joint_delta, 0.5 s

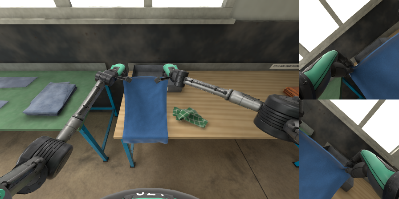R joints 67 30 -82 73 7 -34 73, 700 -92 293, 52 8 -85, 83 17 53, 0, tips 15 42 124, 22 52 126, 3 49 125, -13 47 122, -28 49 109. L joints 36 16 -24 75 13 -35 15, 700 154 293, 52 -9 -85, -84 14 -53, 0, tips 16 -43 125, 21 -55 127, 4 -51 127, -13 -47 122, -28 -49 109. Torso joints 440. Base. Head 0 45. Camera 82 0 702, 71 0 -71, 0 -100 0

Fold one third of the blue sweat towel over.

R386470688508491485337500t505537479i496476488m502490495r500500500l500500500 L490485525509495496476501t504461478i498524489m501512493r500500500l500499500 T457 B500500500
